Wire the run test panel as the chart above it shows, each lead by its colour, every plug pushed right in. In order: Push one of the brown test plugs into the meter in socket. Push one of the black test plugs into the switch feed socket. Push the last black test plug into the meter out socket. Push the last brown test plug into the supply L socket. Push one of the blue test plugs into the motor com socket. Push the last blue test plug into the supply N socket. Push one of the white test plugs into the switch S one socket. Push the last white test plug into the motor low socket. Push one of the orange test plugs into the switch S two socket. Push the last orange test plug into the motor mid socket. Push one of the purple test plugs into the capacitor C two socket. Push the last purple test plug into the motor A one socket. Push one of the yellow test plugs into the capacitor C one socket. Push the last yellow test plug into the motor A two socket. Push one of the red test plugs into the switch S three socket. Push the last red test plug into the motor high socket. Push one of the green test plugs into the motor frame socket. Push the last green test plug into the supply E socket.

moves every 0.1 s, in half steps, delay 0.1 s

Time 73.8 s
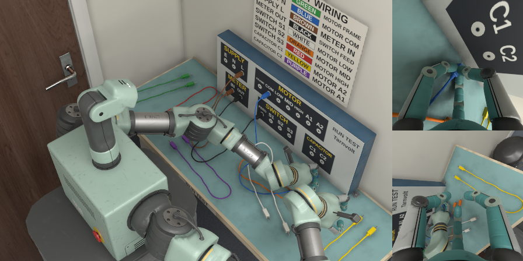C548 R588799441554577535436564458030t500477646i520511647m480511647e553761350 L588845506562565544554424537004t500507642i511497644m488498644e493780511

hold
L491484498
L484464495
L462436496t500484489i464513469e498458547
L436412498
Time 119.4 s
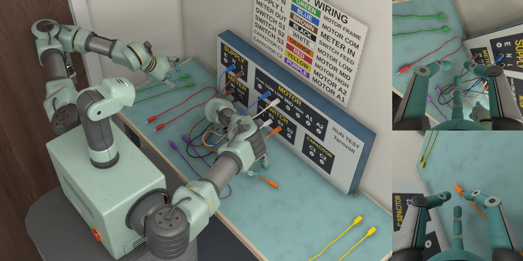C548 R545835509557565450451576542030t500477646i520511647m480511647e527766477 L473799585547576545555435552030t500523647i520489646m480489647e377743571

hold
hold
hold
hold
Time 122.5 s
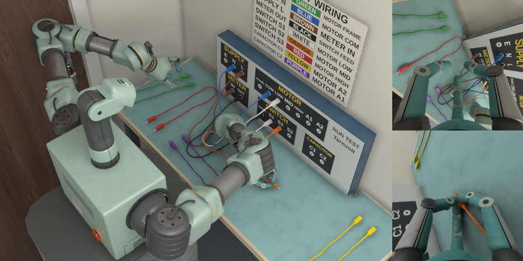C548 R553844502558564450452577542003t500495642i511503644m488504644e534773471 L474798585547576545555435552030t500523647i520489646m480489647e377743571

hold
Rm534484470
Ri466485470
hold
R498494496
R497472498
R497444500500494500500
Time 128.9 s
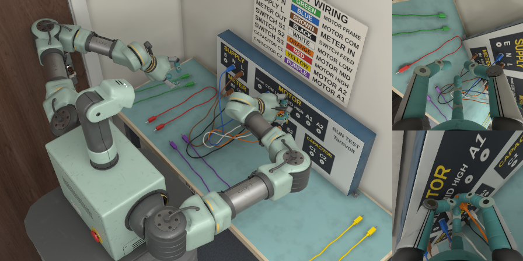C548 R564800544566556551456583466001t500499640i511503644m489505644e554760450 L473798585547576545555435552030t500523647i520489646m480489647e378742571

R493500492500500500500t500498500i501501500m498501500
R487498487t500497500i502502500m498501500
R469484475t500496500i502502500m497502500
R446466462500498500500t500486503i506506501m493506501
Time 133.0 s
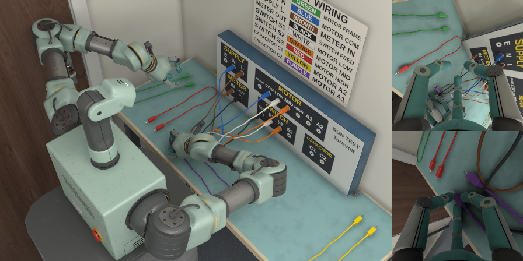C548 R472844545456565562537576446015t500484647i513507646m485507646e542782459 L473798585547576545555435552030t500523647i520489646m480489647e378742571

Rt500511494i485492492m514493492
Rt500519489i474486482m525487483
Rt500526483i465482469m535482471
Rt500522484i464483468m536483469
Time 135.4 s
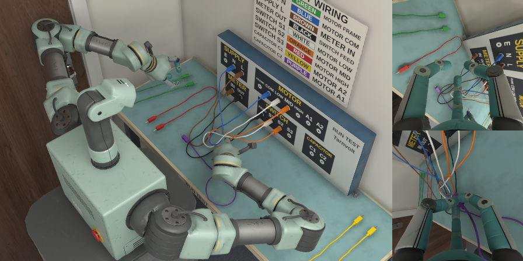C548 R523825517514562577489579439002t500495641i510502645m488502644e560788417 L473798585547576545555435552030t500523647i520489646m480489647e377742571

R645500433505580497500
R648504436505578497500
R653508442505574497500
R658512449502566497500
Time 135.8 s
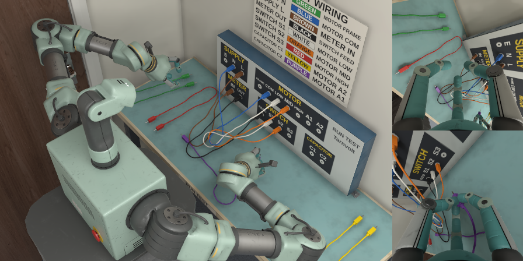C548 R546825507546559566466581451002t500495641i510502645m488502644e560792409 L473799585547576545555435552030t500523647i520489646m480489647e377742571

R659516460502552497500
R656518473501536498500
R636518496501520498500
R608512512
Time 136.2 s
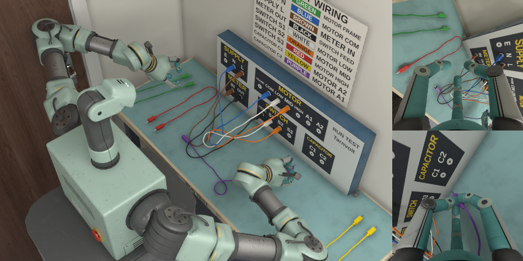C548 R572828501563558552455581463002t500495641i510502645m488502644e561790404 L474799585547576545555435552030t500523647i520489646m480489647e377742571

R569506516
R537502511
hold
hold
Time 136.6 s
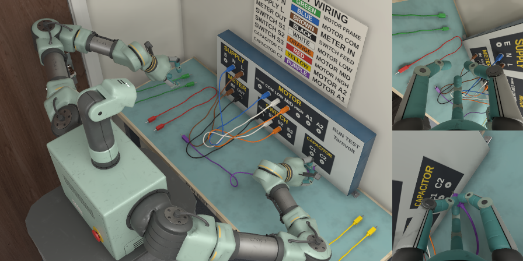C548 R583830503564558551455582464002t500495641i510502645m488502644e561788405 L474799585547576545555435552030t500523647i520489646m480489647e377742571

hold
hold
hold
hold
R506500505502502497500
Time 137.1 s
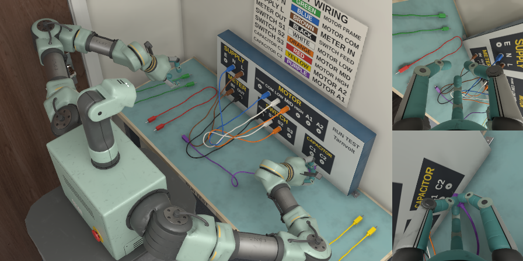C548 R584830503564558551455582464002t500495641i510502645m488502644e561788405 L474798585547576545555435552030t500523647i520489646m480489647e377742571

R514502511505502494500
R519502515505502494500
R517500514
R517498511
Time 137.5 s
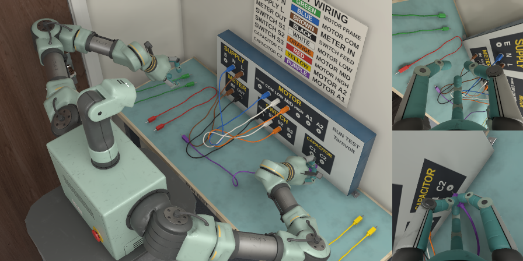C548 R586830505566555551457584466002t500495641i510502645m488502644e561789407 L474799585547576545555435552030t500523647i520489646m480489647e377742571

R514496511
R515496510
R514496511
R517496511
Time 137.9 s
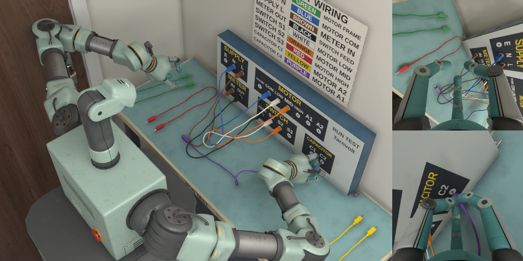C548 R588830507566555551457584466002t500496641i510502645m488503644e561789408 L474798585547576545555435552030t500523647i520489646m480489647e377742571

R520496513
R520498513
R520498513t500518488i465483468m536484470
R518498512
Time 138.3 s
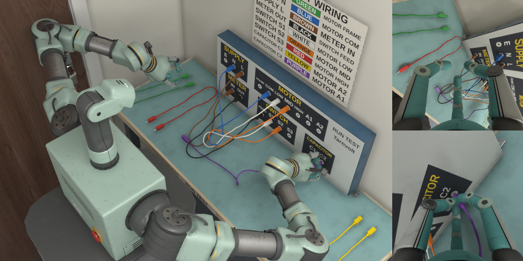C548 R590830508566555551457584466001t500497641i510503645m488503644e561788410 L473798584547576545555435552030t500523647i520489646m480489647e378742571

hold
Rt500517487i465483469m535484470
hold
hold
R503500500t500509494i480490487m520491488
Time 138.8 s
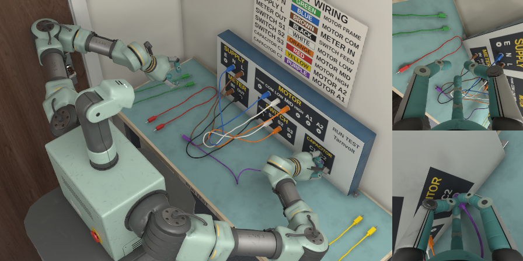C548 R591830509566555551457584466001t500498640i510502645m488503644e561788410 L473798585547576545555435552030t500523647i520489646m480489647e378742571

R497500495t500500501i499500500m501500500
R493500492t500498500i501501500m499501500
R486498489t500497500i502501500m498501500
R466482478t500497499i502502499m498502499
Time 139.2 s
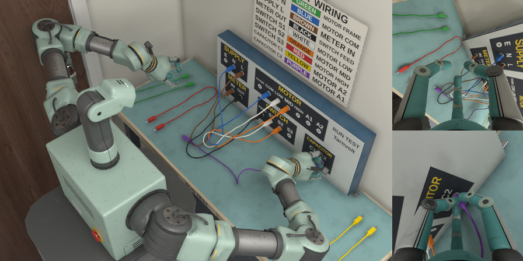C548 R590830509566555551457584466006t500495641i513503645m486504645e561788409 L474799585547576545555435553030t500523647i520489646m480489647e378742571

R440462470501498498500t500490502i506506500m494505500
R407442469510488490500t500487504i507508500m494506501 L497494495500500500500
R381436480519476479500t500487504i506507501m496505502
R371442495529462470500t500492503i503504501
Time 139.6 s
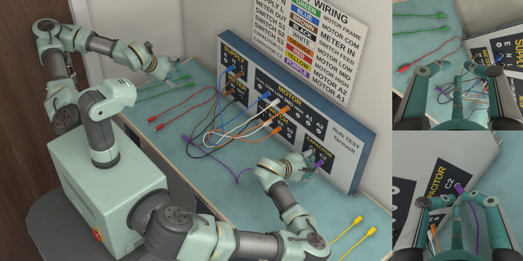C548 R578823505566550557462587468024t500482644i519510645m481509645e561790405 L473798585547576544555435553030t500523647i520489646m480489647e377742571

R373452509537452466500t500495502
R379462521542444467500 L501498498
R384468528545438469500e493514464
R384476533543432475500m500501500
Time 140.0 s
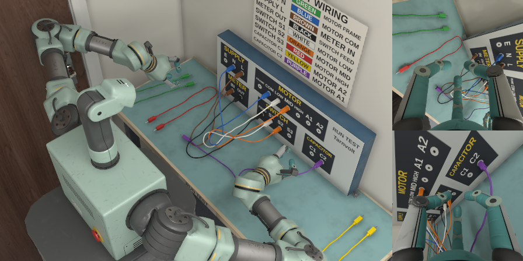C548 R559816509554525581486597480029t500478646i520512646m480511646e559794399 L474798585547576544555435553030t500523647i520489646m480489647e377742571

R384480541539428480500
R382486547530424488500
R381492551519420495500
R381496557502418497500
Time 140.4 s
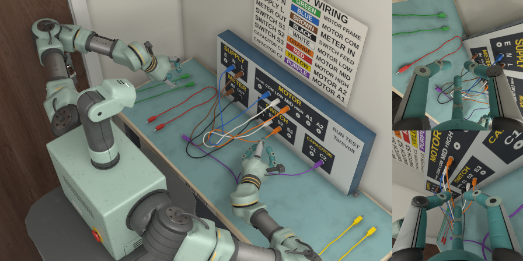C548 R539812516520505598499600496030t500478646i520512646m480512646e559794397 L474798585547576544555435553030t500523647i520489646m480489647e377742571

R387500559488418498500
R392504560472422496500
R396506560462426493500
R400508561454432487500
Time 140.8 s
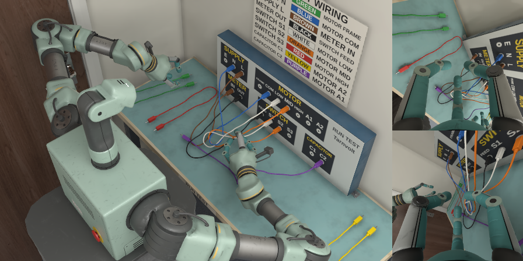C548 R521813526478514596504599486030t500478646i520512646m480512646e563785408 L474798585547576544555435553030t500523647i520489646m480489647e377742571

R406514561449436480500
R408522562447442473500
R410532562446444468500
R410550562450450466500
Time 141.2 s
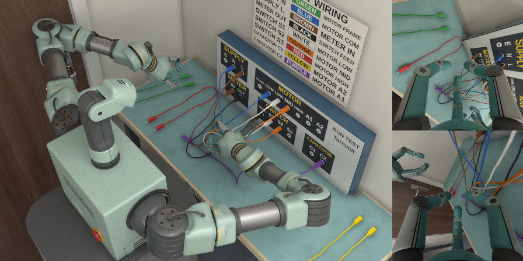C548 R505818536451542577523591465030t500478646i520512646m480512646e562761435 L474799585547576544555435553030t500523647i520489646m480489647e377742571

R414566560455454467500
R429580548469468475500
R449580536482482484500
R471560518
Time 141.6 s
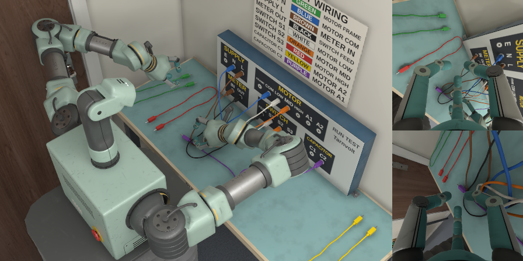C548 R493830544446563555544578455030t500478646i520512646m480512646e549754457 L473799585547576544555435553030t500523647i520489646m480489647e377742571

R484534508
R494514501
hold
hold
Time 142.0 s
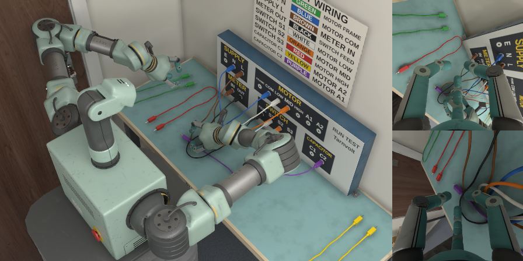C548 R491835545446564554545577455030t500478646i520512646m480512646e547757460 L474798585547576544555435553030t500523647i520489646m480489647e378742571

hold
hold
hold
hold
R479500514500498500500
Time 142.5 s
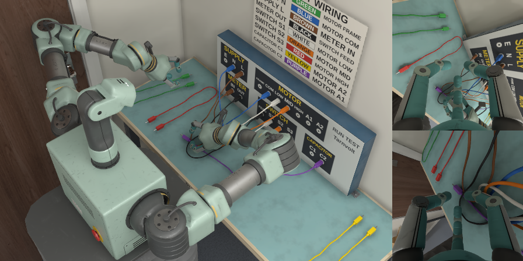C548 R491835545446564554545577455030t500478646i520512646m480512646e547757460 L473799585547576544555435553030t500523647i520489646m480489647e377742571

R458506531500496500500
R438514546500494500500
R436522549500492500500
R445532543
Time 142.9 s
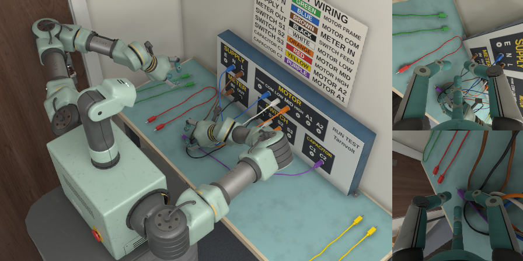C548 R483837551445564553547577456030t500478646i520512646m480512646e541760467 L473799585547576544555435553030t500523647i520489646m480489647e377742571

R459538529
R473530509500496500500
R482516488500492500500
R491504475500488500500
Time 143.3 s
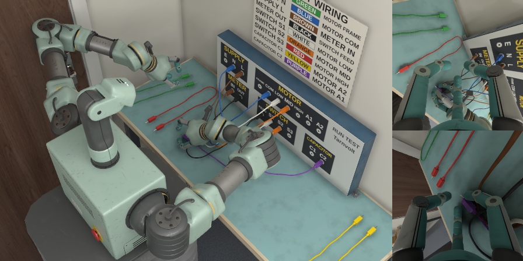C548 R478843555443564551548576457030t500478646i521511646m480512646e536766470 L474799585547576544555435553030t500523647i520489646m480489647e378742571

R496500469500484500500
R502498468500484500500
R506498469500486500500i499501501
Ri498501501
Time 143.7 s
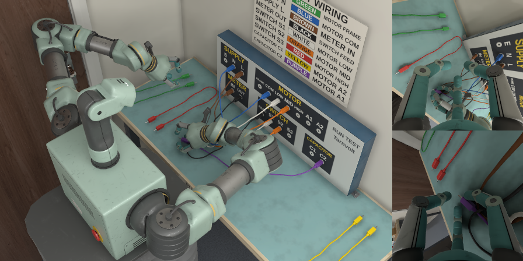C548 R478843550439565546552576461030t500478646i521511646m480512646e538768468 L474798585547576544555435553030t500523647i520489646m480489647e378742571

R504498485
hold
hold
Ri498501499
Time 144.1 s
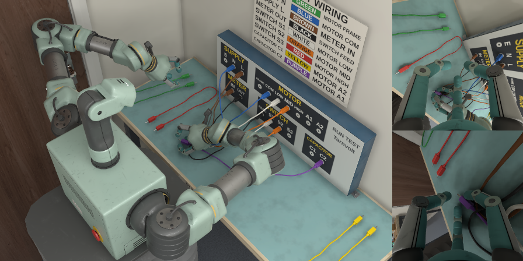C548 R479843549438565545552576462030t500478646i521511647m480512646e539768467 L474799585547576544555435553030t500523647i520489646m480489647e377742571

Ri497502499
hold
hold
R498496496
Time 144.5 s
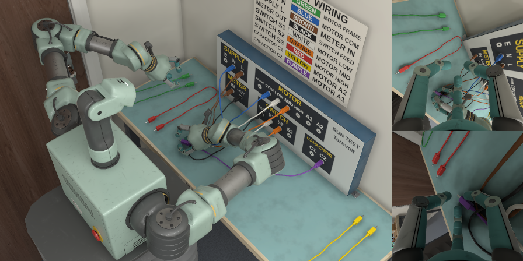C548 R479843549438565545552576462029t500478646i520511647m480512646e539768467 L473799585547576544555435553030t500523647i520489646m480489647e377742571

R500496497502498501500
R506498499502494501500
R511498499500492503500
R515498497499490502500
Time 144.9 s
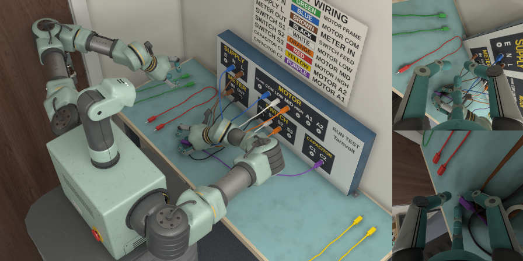C548 R479843549437564544553577464029t500478646i519512646m480512646e539769466 L473798585547576544555435553030t500523647i520489646m480489647e378742571

R515498494500490500500i500501500
R515498494500490500500
R511500493500492500500i501501500
R508498493
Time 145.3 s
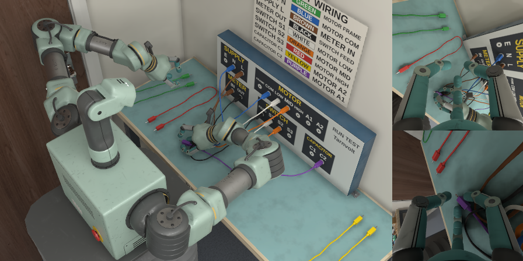C548 R481843549435564540554577466028t500478646i518511646m480512646e539771466 L473799585547576544555435553030t500523647i520489646m480489647e378742571

hold
R502498497500498500500i502502500
hold
R500498497i502502501
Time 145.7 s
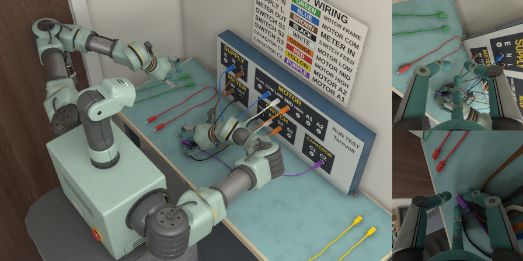C548 R482843548434564539555577467029t500478646i519511646m480511646e539772466 L473798585547576544555435553030t500523647i520489646m480489647e378742571

hold
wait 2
R504500495500496500500i502502501
R508500493501494498500
R509502495
